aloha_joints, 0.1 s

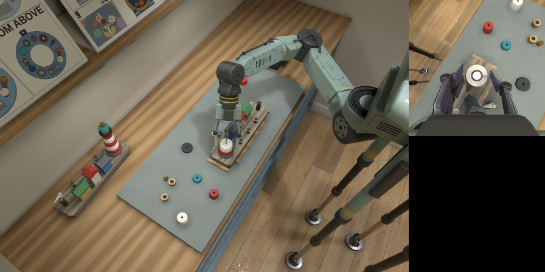R joints 46 94 -79 118 121 -78 -48, 576 201 107, -24 42 -87, 86 50 0, 57. Torso joints 614. Base. Camera 320 730 977, 32 -48 -82, -84 -54 -1
[0.802, 1.647, -1.372, 2.061, 2.104, -1.359, -0.833, 0.48, 0.614, 0.000, 0.000, 0.000]

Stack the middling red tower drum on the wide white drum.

[0.816, 1.660, -1.324, 2.033, 2.142, -1.408, -0.848, 0.47, 0.614, 0.000, 0.000, 0.000]
